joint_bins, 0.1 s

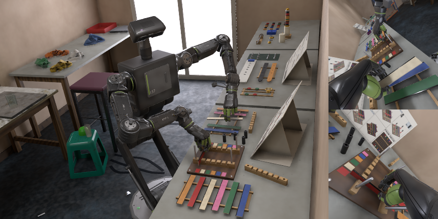R joints 70 26 -98 118 26 -75 69, 413 3 67, 11 -9 -99, 85 52 4, 7, tips 15 35 124, 24 58 125, 6 58 125, -10 43 57, -22 41 52. L joints 21 95 -51 128 99 -25 -36, 321 287 90, 5 -5 -100, -57 82 -7, 25, tips 15 -26 124, 24 -66 125, 6 -65 125, -10 -41 61, -21 -40 55. Torso joints 419. Base. Camera 1526 -943 1051, -74 50 -45, 60 79 -13

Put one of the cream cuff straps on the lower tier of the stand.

132 127 133 128 138 123 127 51 128 127 128 128 128 128 128 128 128 128 126 128 128 128 128 134 115 135 132 101 117 163 27 128 128 128 128 128 128 128 128 128 128 128 128 128 128 128 128 128 128 128
